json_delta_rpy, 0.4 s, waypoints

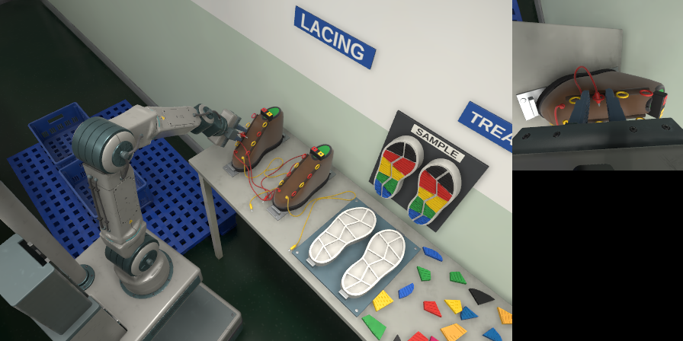R 565 13 113, 65 -15 -74, 74 -11 67, 25. Camera -97 -545 1034, 49 36 -79, 59 -80 0

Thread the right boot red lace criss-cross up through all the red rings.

{"arm": {"position": {"x": -1.8, "y": -14.2, "z": -2.5}, "rotation": {"roll": 1.9, "pitch": -0.5, "yaw": -2.5}, "grip": 0.00}}
